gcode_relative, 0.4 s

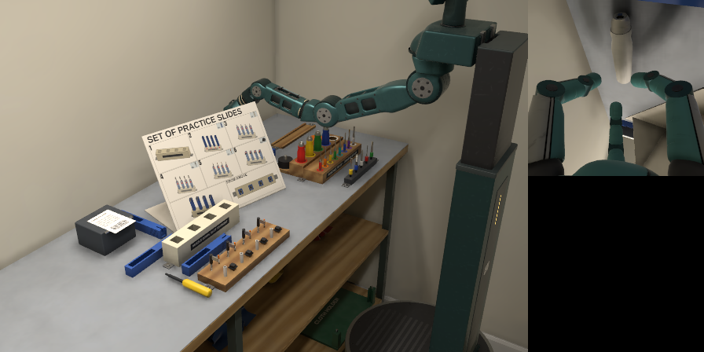R 770 116 66, 24 48 -84, -90 44 0, 45, tips 0 -31 152, 27 15 152, -27 15 153. Base. Camera -463 1611 922, 51 -73 -46, -82 -57 -2

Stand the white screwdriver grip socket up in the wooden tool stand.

G91 G1 X0.4 Y1.0 Z-10.0 A0.0 B0.0 C0.0 S44.5
